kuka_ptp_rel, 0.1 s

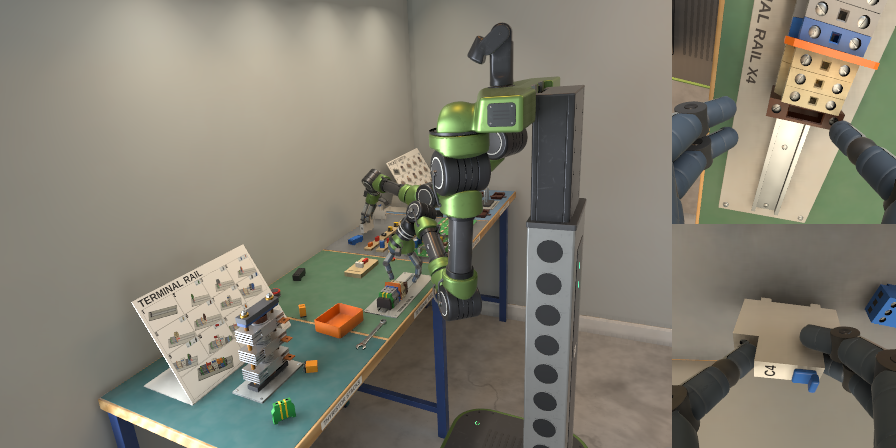R joints 21 47 52 -34 -66 -105, 764 -534 83, 34 -4 -94, -8 99 -7, 33, tips 0 -26 145, 12 19 145, -12 30 147. L joints -50 -1 127 -35 -101 -136, 363 -14 69, 0 3 -100, 99 16 0, 64, tips 0 41 146, 12 -41 147, -12 -40 146. Torso joints 577. Base. Camera -293 1404 779, 51 -80 -31, -86 -51 -10

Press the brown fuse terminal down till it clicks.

R: PTP_REL {A1 0.00, A2 0.04, A3 -0.11, A4 -0.02, A5 0.04, A6 0.03}
R: GRIP(18.2)
L: PTP_REL {A1 -0.71, A2 -0.33, A3 -0.23, A4 -0.38, A5 -0.22, A6 0.06}
L: GRIP(54.8)
L: SET_thumb({thumb_x 0.0, thumb_y 4.7, thumb_z 0.0})
L: SET_index({index_x 0.0, index_y -2.7, index_z 0.0})
L: SET_middle({middle_x 0.0, middle_y -2.8, middle_z 0.0})
